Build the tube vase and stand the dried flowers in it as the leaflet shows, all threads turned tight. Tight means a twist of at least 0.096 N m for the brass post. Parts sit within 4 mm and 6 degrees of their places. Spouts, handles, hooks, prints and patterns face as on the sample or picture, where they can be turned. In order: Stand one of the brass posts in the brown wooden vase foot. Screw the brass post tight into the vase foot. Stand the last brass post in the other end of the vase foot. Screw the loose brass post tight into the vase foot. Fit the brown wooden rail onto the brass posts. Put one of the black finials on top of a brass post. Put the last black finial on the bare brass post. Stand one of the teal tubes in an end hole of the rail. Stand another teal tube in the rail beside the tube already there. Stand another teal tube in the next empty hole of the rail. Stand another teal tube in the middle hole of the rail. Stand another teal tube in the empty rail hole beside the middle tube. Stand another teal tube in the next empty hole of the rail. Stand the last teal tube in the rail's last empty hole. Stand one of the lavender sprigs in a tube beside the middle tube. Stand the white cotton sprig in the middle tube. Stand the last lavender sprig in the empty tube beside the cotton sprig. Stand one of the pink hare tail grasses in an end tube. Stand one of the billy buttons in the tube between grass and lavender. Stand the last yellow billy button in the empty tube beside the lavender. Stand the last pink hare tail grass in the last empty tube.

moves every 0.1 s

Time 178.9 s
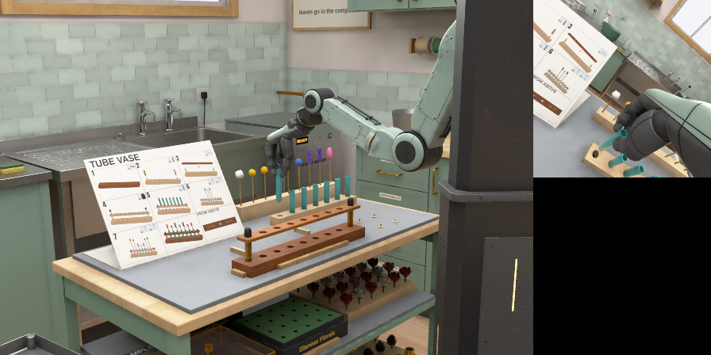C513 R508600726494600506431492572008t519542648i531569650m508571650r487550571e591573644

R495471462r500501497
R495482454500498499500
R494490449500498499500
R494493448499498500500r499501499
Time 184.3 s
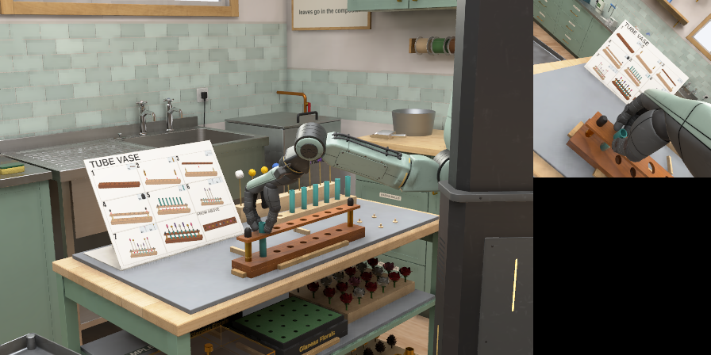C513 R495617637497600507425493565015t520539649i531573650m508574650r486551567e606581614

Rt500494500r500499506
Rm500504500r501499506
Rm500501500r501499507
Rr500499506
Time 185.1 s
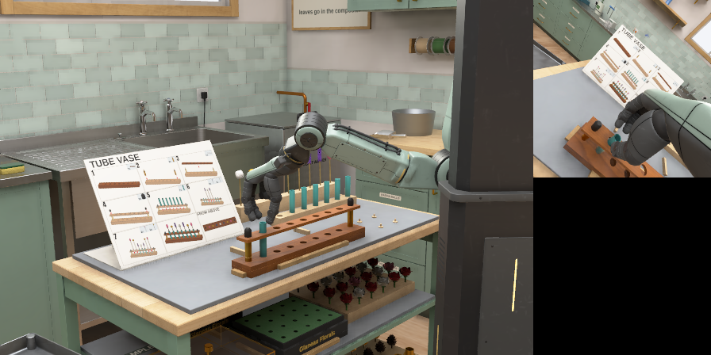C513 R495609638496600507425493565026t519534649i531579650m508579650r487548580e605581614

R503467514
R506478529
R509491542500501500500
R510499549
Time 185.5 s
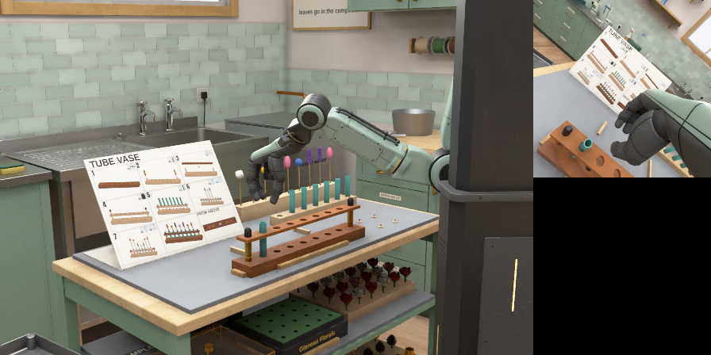C513 R497602649496600506425493566026t519534649i531579650m508579650r487548580e603580616

R511500552500501500500
R511500552500502500500
R511501552
R511501552501502500500
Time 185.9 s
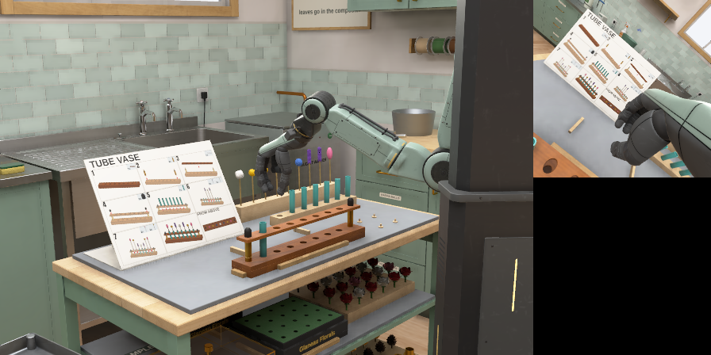C513 R503602672497600505426494567026t519534649i531579650m508579650r487548580e603580621

R511500552501502501500
R511500552
R511501552500501500500
R511501552500502500500
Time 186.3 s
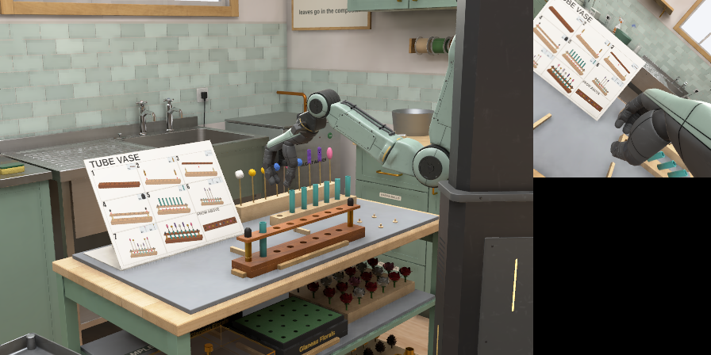C513 R508602695496600505427494568026t519534649i531579650m508579650r487548580e600579628

R511500552
R510500551501502501500
R511501552
R511502552500501500500
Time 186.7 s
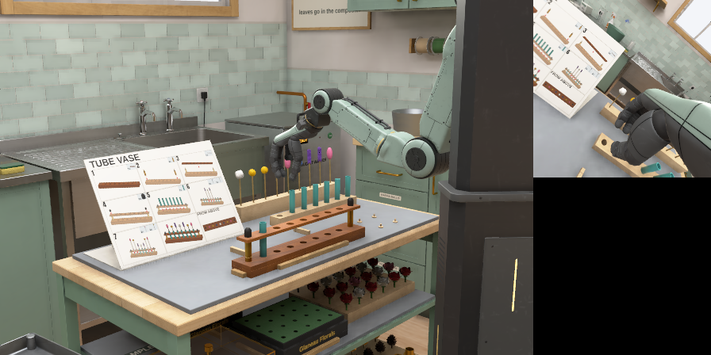C513 R513603719495600505429493570026t519534649i531579650m508579650r487548580e596576638

R510505549500502500500
R508515540
R506524528
R504526514
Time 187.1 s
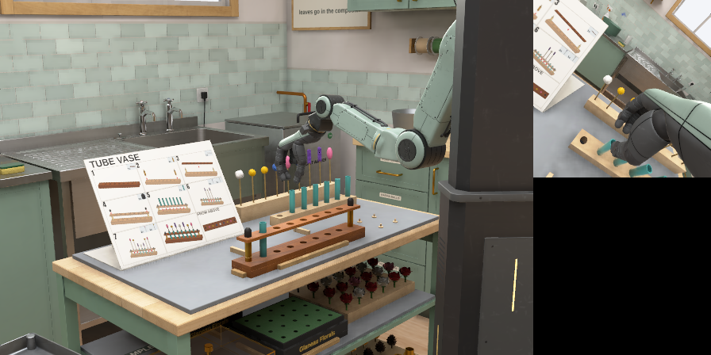C513 R518610738496600504430494571026t519534649i531579650m508579650r487548580e594572648

R501522504
R500514500
hold
hold
hold
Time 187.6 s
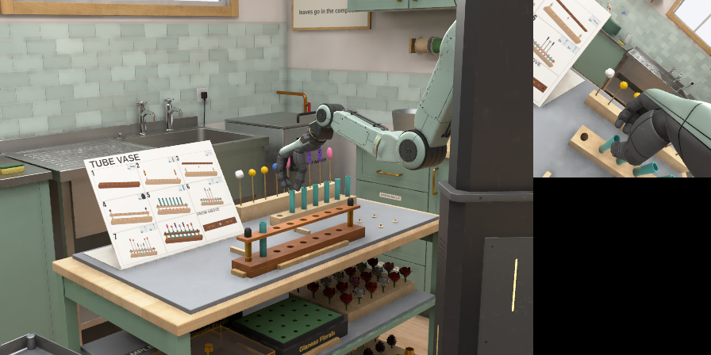C513 R518615738496600505430493571026t519534649i531579650m508579650r487548580e594573648

R501505500t500503500i500496500m500497500
R502511500500501501500t500505500i500495500m500495500
R502513500i500494500
R501510500500500500500t500504500i500494500m500495500
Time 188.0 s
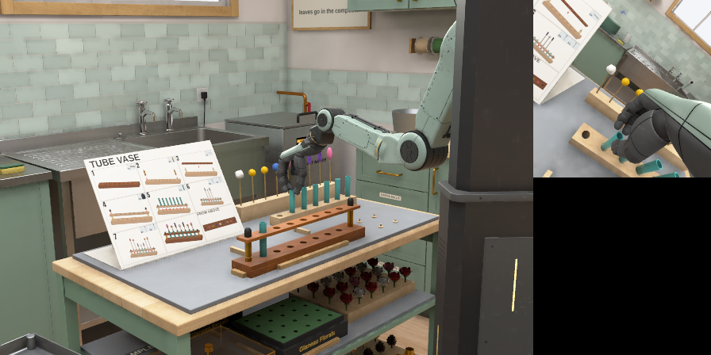C513 R518619738495600505431493572018t520538649i531574650m508575650r487548580e595573647

R500507500t500504500i500494500m500495500
R500505500t500504500i500494500m500495500
R500503500t500502500i499494500m500495500
Rt500502499i499498499m500499499
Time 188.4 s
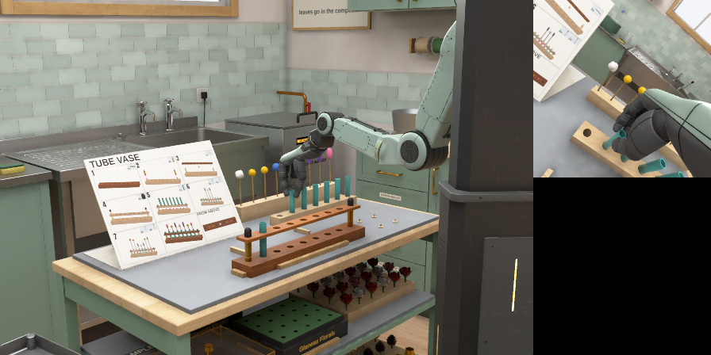C513 R518621738495600505431493572010t520540649i531568651m508570650r487548580e595573647

Rt500506498i499498499m500498499r500500498
Rt501511497i499497498m500498498r500500496
R500499500t501508498i499497499m500498499
R500487499m500497499r500500496
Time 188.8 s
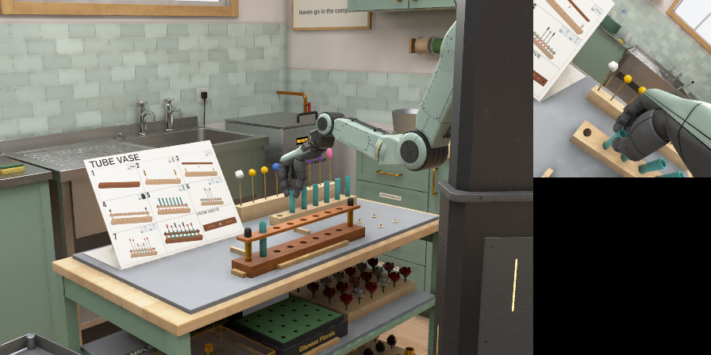C513 R518621738495600505431493572009t520542648i531569650m508571650r487548576e595573647

R500473499t500506499r500500497
R500460499t500506498r500500497
R499453496r500501497
R497453485t500508497i499496498r500501497
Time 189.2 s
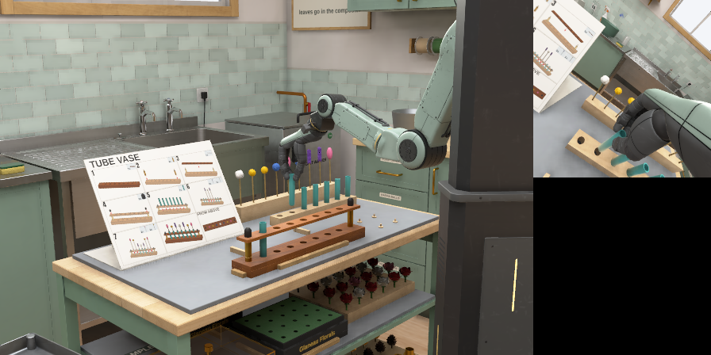C513 R518605737495600506431492572009t520541648i531569650m508570650r487549573e594572648

R496459474i499495498m500496498r500501497
R495470462499499500500t500509498r500501497
R493481453499498500500
R493490449r500501498
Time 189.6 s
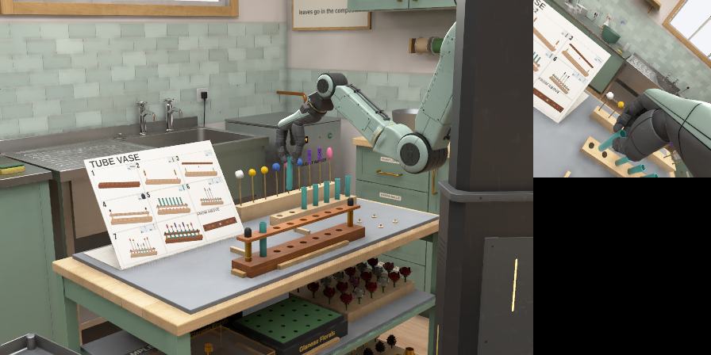C513 R516592724494600505430492571009t520541648i531568650m508570649r487550569e594574642

R493493449500498499500r500502498
R493495448
R492495448499498500500
R492495448499498500500
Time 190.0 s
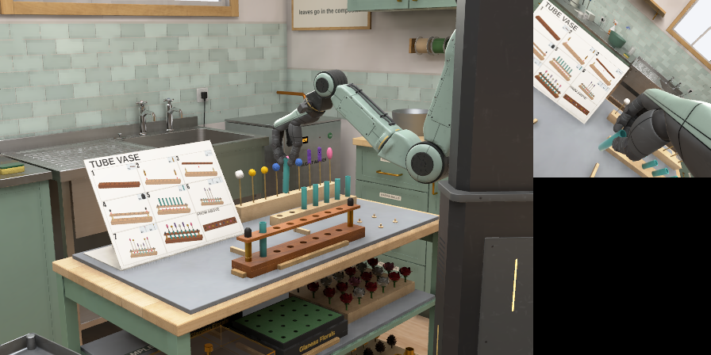C513 R512589699495600506428492569009t520542649i531569650m508570649r487552567e597578631

R493494448499498500500
R493494448499498500500
R493495449
R492495449499498500500
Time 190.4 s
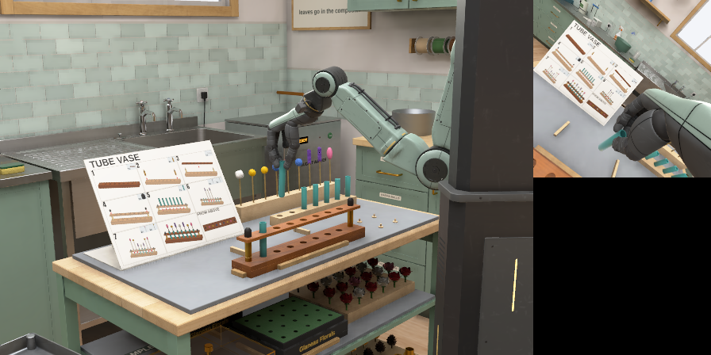C513 R509586679494600506427492568009t520542649i531569650m508570649r487552567e600579623

R492494449
R493496449499498499500
R493501452
R494511462499499500500
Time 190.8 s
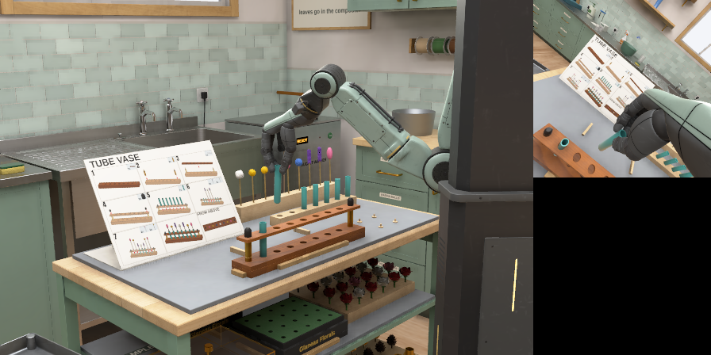C513 R505585654495600505425492566009t520542649i531569650m508570649r487552567e601580618

R496521473
R498524486
R500522495
R501513499
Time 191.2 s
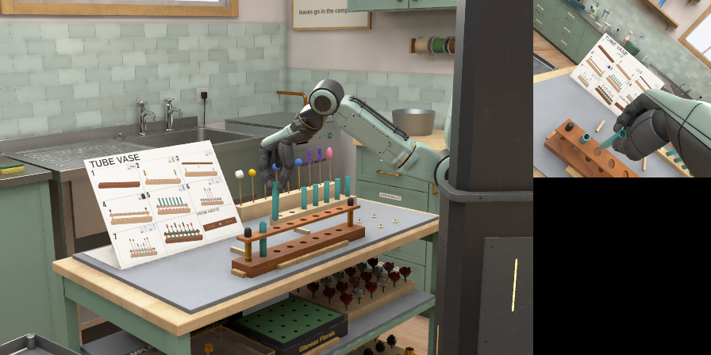C513 R504593646495600505425493566009t520542649i531569650m508570649r487552567e607581616

hold
hold
hold
R499501500500499499500
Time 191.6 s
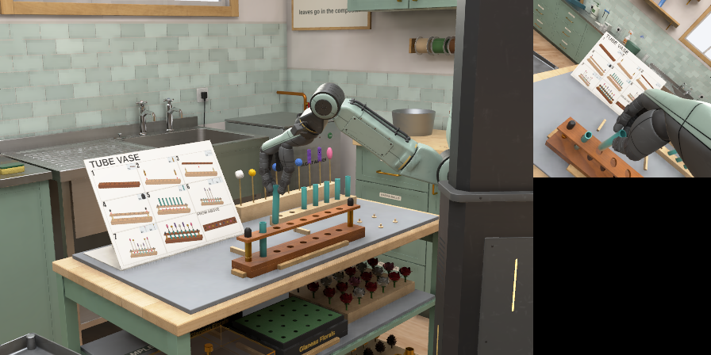C513 R504595646495600505425493566009t520542649i531569650m508570649r487552567e608581616

R499503500500499498500
R500505500500500498500
R500506499
R500507499
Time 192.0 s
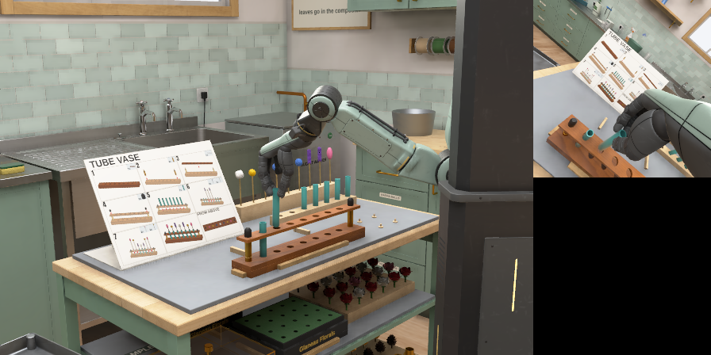C513 R504598646497600504424495565009t520542649i531569650m508570649r487552567e607581616

R501507500
R501507500
R500506500t500509497i500496499m499496498
R500504500
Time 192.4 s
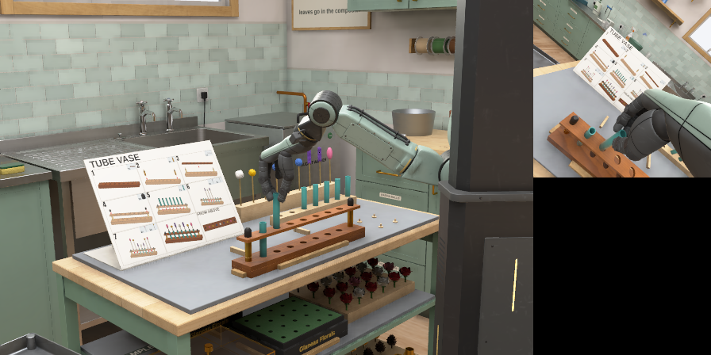C513 R504600646497600504424495565008t520542648i531568650m508570649r487552567e608581615

R500501500
hold
hold
R500508500501500500500
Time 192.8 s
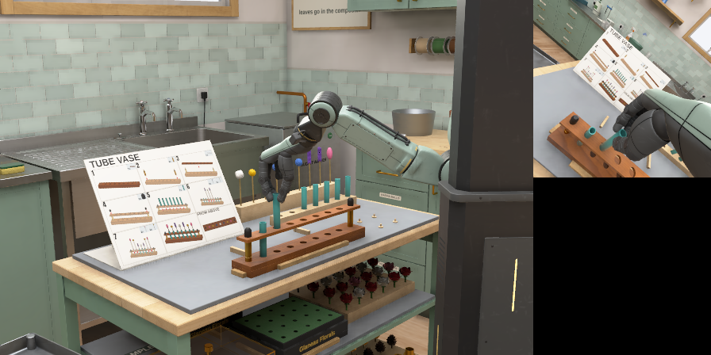C513 R504601646497600505424494565008t520543648i531568650m508571649r487552567e609581615

R500517500
R501525500
R501529500
R501525500
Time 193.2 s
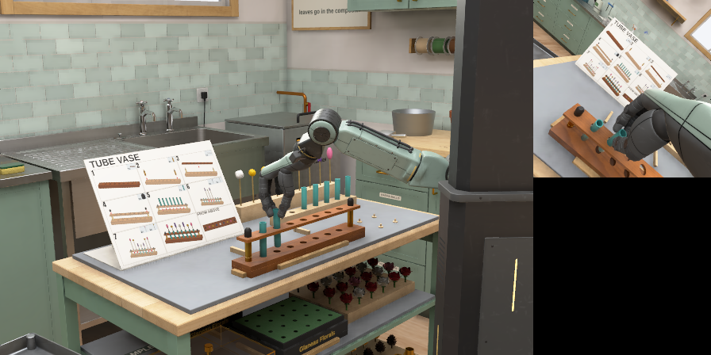C513 R504612646497600505424495565008t520543648i531568650m508571649r487552567e612581615

R501518500
R500510500
R500506500
hold
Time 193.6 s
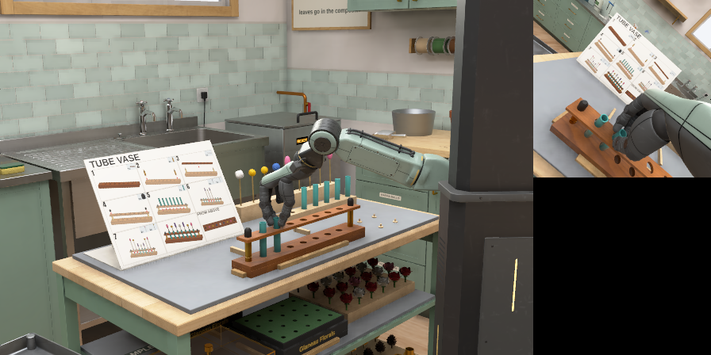C513 R504617646497600505424494565008t520543648i531568650m508571649r487552567e614581614

hold
hold
Rt499504499i499498499m500498499
Rt500499500i500499500m500499500
Ri500501500m500501500
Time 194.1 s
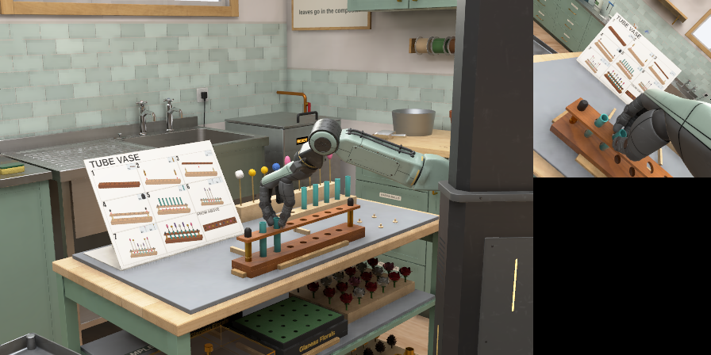C513 R504617646497600505424494565009t520542648i531568650m508571650r487552567e614581614

Ri500501500
Rt500500499i500502500m500501500
Rt500499500i500502500m500502500
Rt500495500i500506500m500505500r500500501
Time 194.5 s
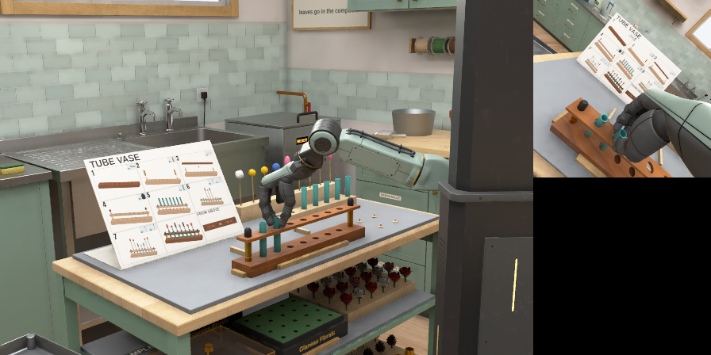C513 R504617646497600505424494565012t520540648i531570650m508573650r487552567e614581614

Rt500493501i500509500m500508500r500498505
Rm500505500r500498506
Ri499504500r500499506
Rr500499507
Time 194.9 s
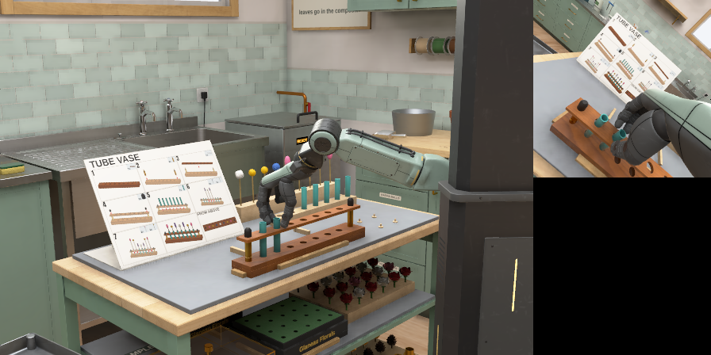C513 R504617646497600505424494565025t520534649i531579650m508579650r487550572e614581614

Rr500499506
R500493500m501500500r500498505
R500479500
R501469503
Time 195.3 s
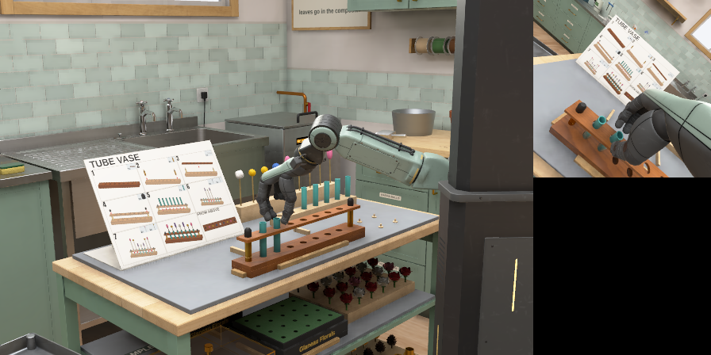C513 R504614646497600505424494565026t520534649i530579650m508579650r487549579e613581615

R502466510
R505473522500501500500
R508486537500502500500
R510496547500503500500
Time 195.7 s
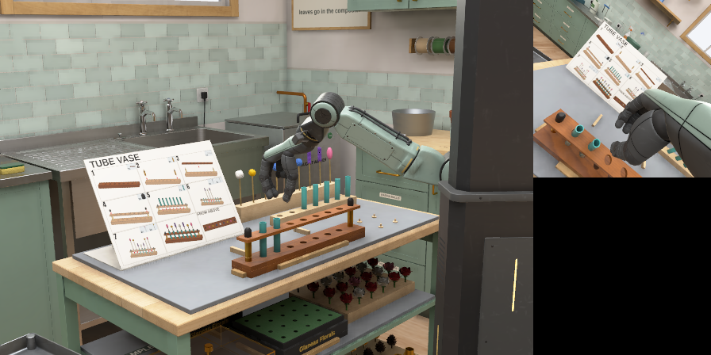C513 R506601656496600505425494566026t520534649i530579650m509579650r487548580e610581616

R511500551500503500500
R511501552500503500500
R511501552500503500500
R512502552501503500500
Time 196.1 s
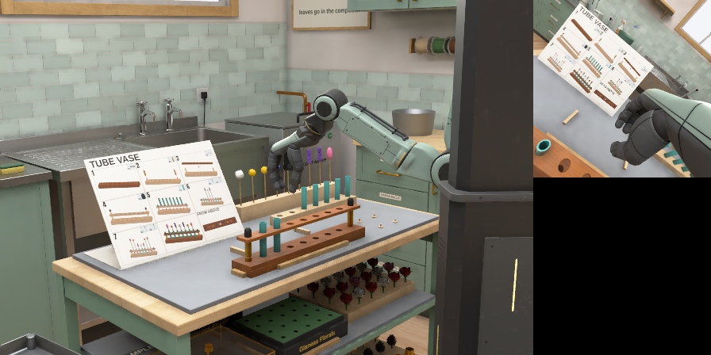C513 R512601679497600504428495570026t520534649i530579650m509579650r487548580e607581620

R512502552501503501500
R511501552501503501500
R511501552501503500500
R511501552501503500500
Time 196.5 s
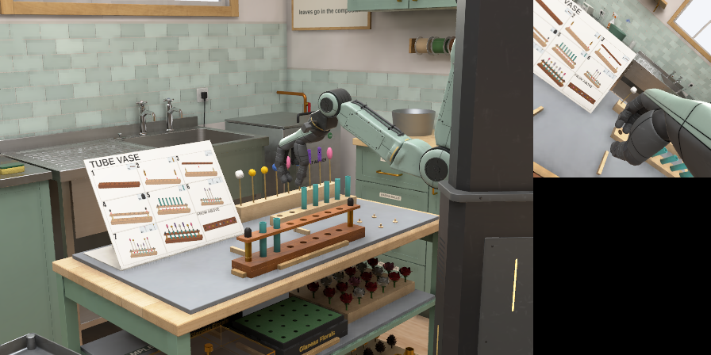C513 R516602699496600505431494572026t520534649i530579650m509579650r487548580e603579628

R511501551
R511501552501502500500
R512501552501503501500
R512502551500503501500
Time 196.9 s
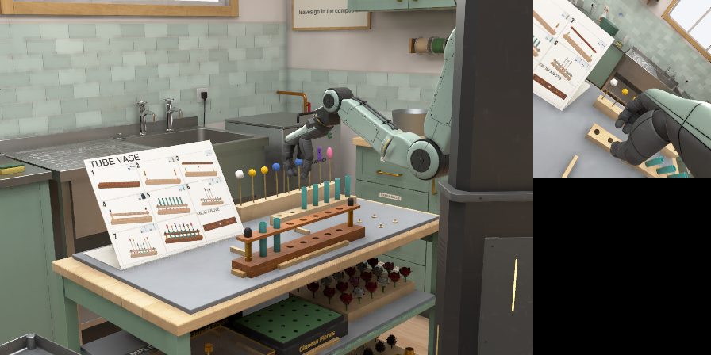C513 R522603722496600505433494574026t520534649i530579650m509579650r487548580e599576639

R511503551500503500500
R509509545501503500500
R507520535
R505527521501501500500
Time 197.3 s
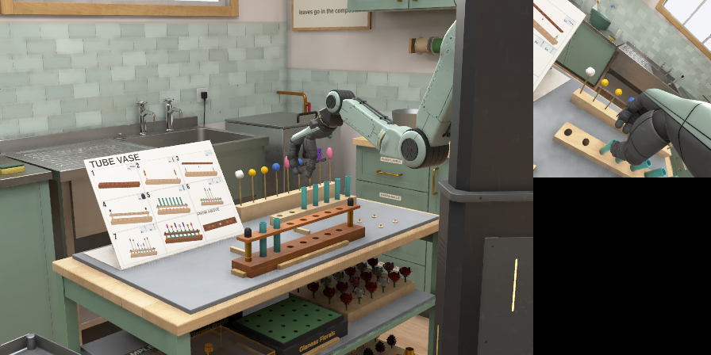C513 R527606743496600504436494577026t520534649i530579650m509579650r487548580e596572651

R502526509
R501519502
R500509499
hold
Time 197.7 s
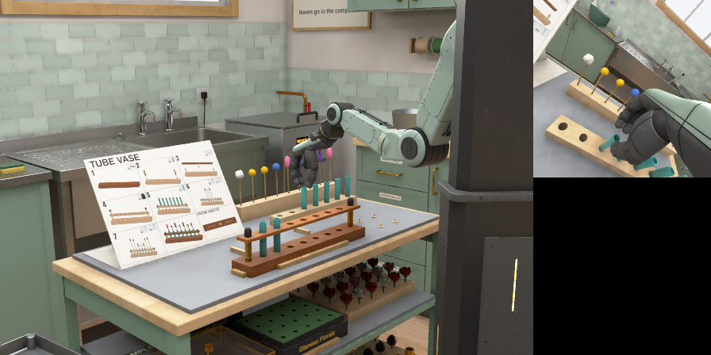C513 R528616748496600505437493577026t520534649i530579650m509579650r487548580e597572651

hold
hold
R500504500500501500500t500504500i500497500m500497500
R500509500t500506500i500495500m500495500
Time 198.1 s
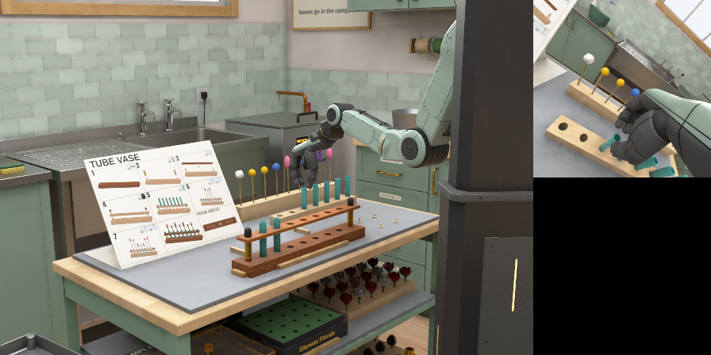C513 R528616748496600505437493578025t520534649i530578650m509579650r487548580e597572651

R500511500i500495500
R500510500t500505500i500495500m500495500
R500508501t500505500i500495500m500495500
R500505500t500505500i500495500m500495500
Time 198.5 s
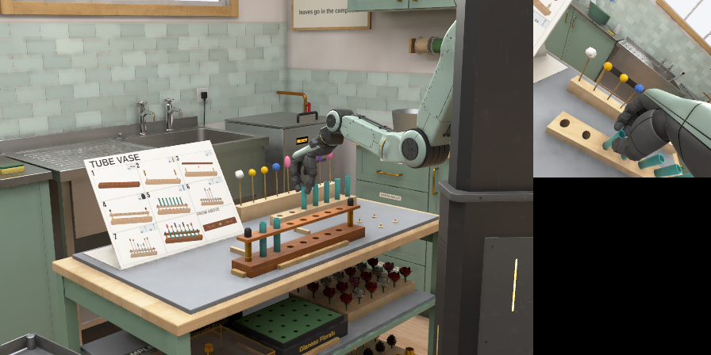C513 R528621748496600505438493578012t520541649i530572650m509572650r487548580e597572651

R500502500t499500500i500494500m499500500
Rt499502499i500499499m500499499
R500502500t500506498i500499499m500497499r500500499
Rt501510497i500499499m500496499r500500496
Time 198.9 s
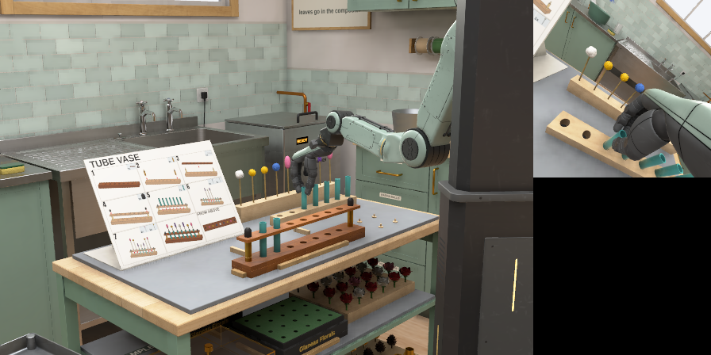C513 R528621748496600505438493578010t519541649i531569650m508572650r487548580e597572650

R500498500
R500487500i499496499m499495498r500500496
R500473500t501508498r500500497
R500460498r500500497
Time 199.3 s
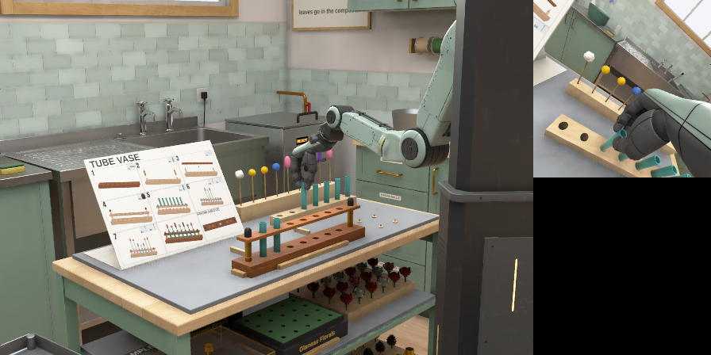C513 R528617748496600505438493578009t520543648i531569650m508572650r487548575e597572651

R500452494t501509498r500501497
R498453484500499500500t501510497m500494498r500501497
R496459473500498500500r500501497
R494472461500498500500i499496499r500501497
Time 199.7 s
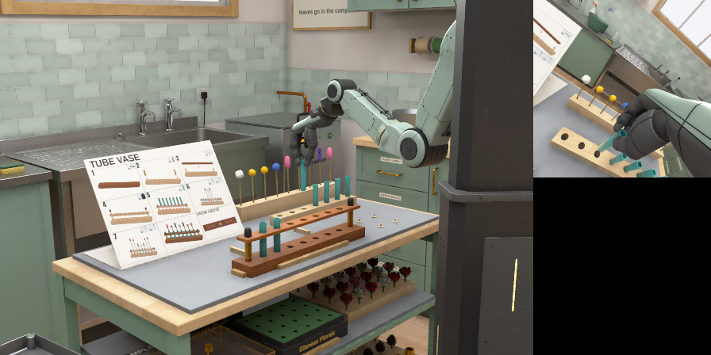C513 R527598743495600506437492577008t520543649i531569650m508571650r487549571e596572650

R493483453499497500500
R492490449499497500500
R492493448499497500500i499495498r500502498
R492495447499497499500
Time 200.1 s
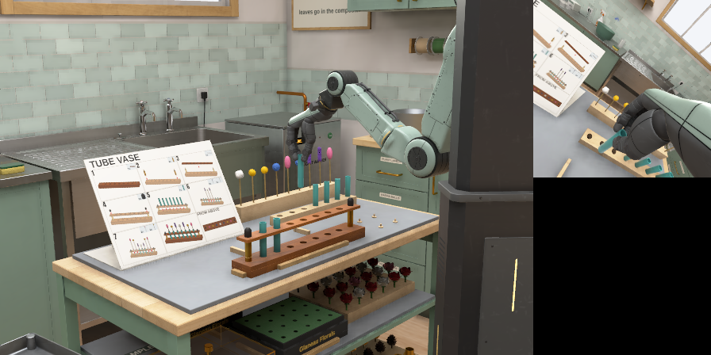C513 R524590722495600506434492575008t520543649i531569650m508571650r487550569e598576638

R492495448499497499500
R492495448499497500500
R492495447499496500500
R492495447499496500500
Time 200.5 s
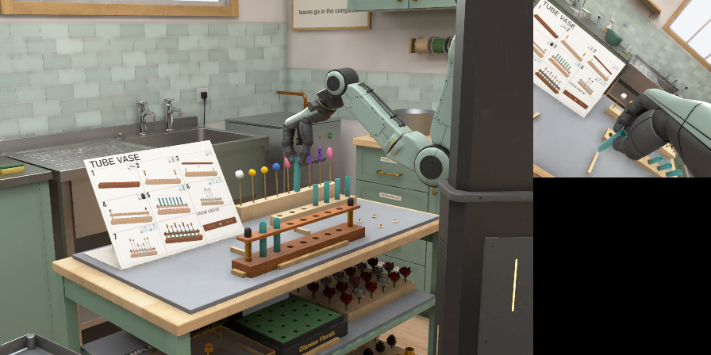C513 R520587697495600506430492571008t520543649i530569650m508571650r487552567e602579628

R492495448499497500500
R492495448499497500500
R493496448499497500500
R493497448499497500500
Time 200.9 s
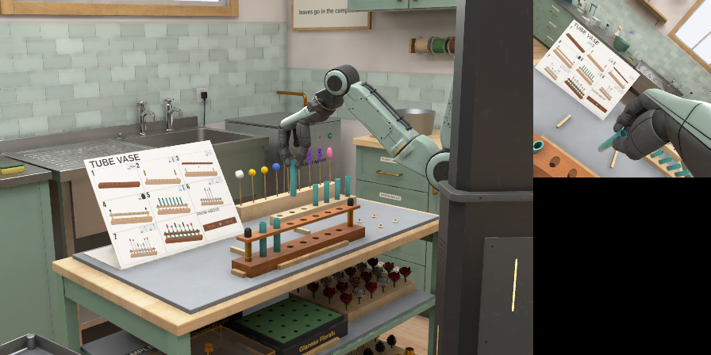C513 R516585674494600506427492568008t520543649i530569650m508571650r487552567e606581620

R493500451499497500500
R494511461499497499500
R495522473
R497525485499499500500
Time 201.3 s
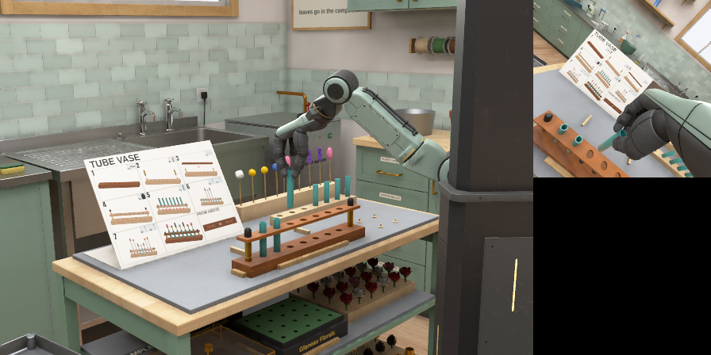C513 R513589656495600506425493566008t520543649i530569650m508571650r487552567e611581616

R499522494
R501513499
hold
hold
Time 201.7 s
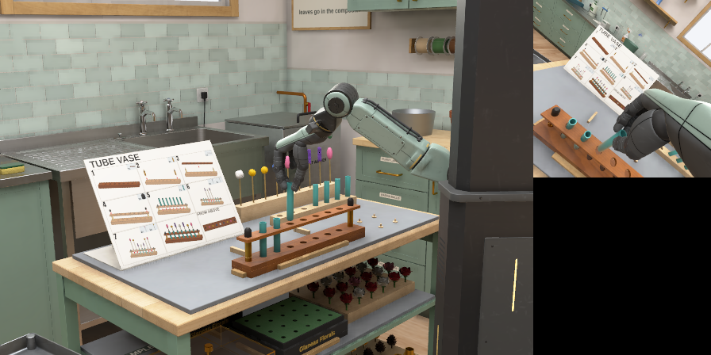C513 R513596655495600505425493566008t520543649i530569650m508571650r487552567e615581615

hold
R499503499502500500500
R500507498503500500500
R500508498
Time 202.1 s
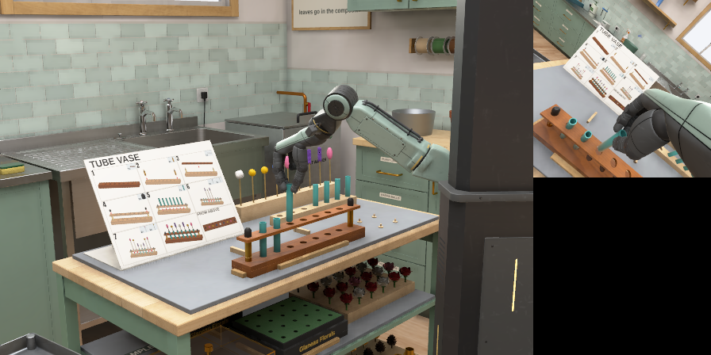C513 R513597655495600507425491565008t520543649i530569650m508571650r487552567e616582615

R500508499
R500507500
R500507500
hold
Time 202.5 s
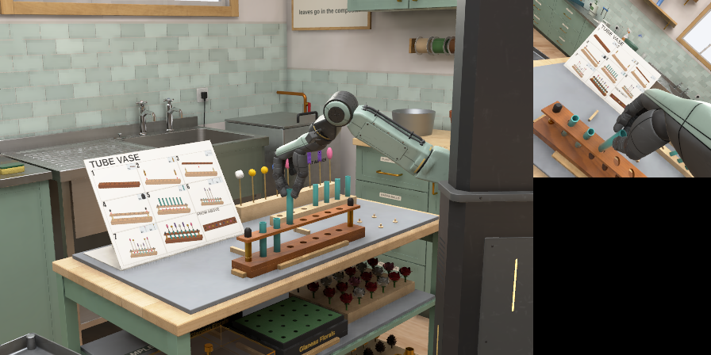C513 R513600654495600507425491565008t520543649i530569650m508571650r487552567e617582614

hold
hold
R501508500
R502518501
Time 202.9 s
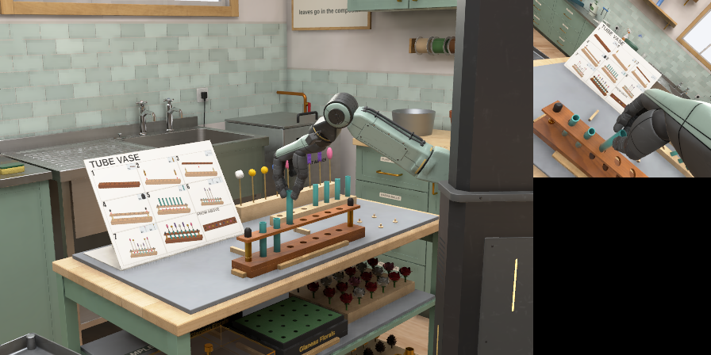C513 R513602654495600507425491565008t520543649i530569650m508571650r487552567e618582614

R502526501500500499500
R501529500
R500525499
R500517499
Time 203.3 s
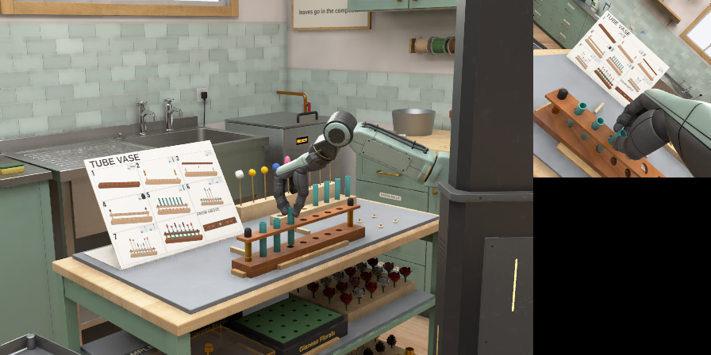C513 R513614654496600507425492565008t520543649i530569650m508571650r487552567e622582613

R500510500
R501506500
R501503500
Ri499496499m500494497
